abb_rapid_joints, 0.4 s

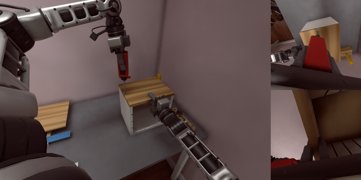R joints 47 -14 -69 51 13 6 -64, 518 287 993, 47 88 0, 0 0 -100, 15. L joints 136 67 -124 88 -68 92 143, 446 393 1161, 10 -13 -99, 82 57 1, 42. Torso joints 470. Base. Head 39 35. Camera 107 55 1361, 64 51 -57, 63 -78 0
T_ROB_R: MoveAbsJ [47.2,-13.6,-69.1,51.2,13.5,6.0,-64.5], vmax, fine, tool0;
T_ROB_R: g_MoveTo 14.8;
T_ROB_L: MoveAbsJ [135.9,66.6,-124.0,88.1,-67.9,91.7,143.0], vmax, fine, tool0;
T_ROB_L: g_MoveTo 41.8;
Set_torso [470.4];
Set_base [0.0,0.0,0.0];
Set_head [38.9,35.1];

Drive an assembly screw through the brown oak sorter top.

T_ROB_R: MoveAbsJ [48.0,-13.8,-70.1,50.1,14.0,6.8,-63.6], vmax, fine, tool0;
T_ROB_R: g_MoveTo 0.0;
T_ROB_L: MoveAbsJ [134.6,66.9,-124.1,88.0,-67.5,91.1,139.9], vmax, fine, tool0;
T_ROB_L: g_MoveTo 31.7;
Set_head [38.8,35.1];
